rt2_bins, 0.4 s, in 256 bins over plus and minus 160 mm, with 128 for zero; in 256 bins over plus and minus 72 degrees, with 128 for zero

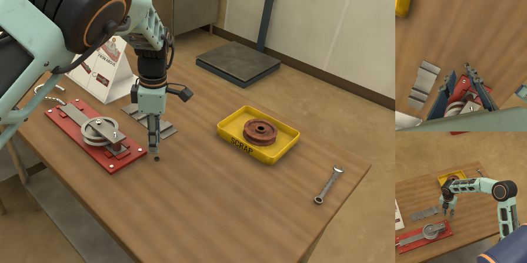R 539 121 50, 0 1 -100, -72 -69 0, 34. Base. Camera 129 -385 619, 58 51 -63, 69 -72 6

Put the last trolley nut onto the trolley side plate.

0 128 128 128 128 128 130 193 128 128 128
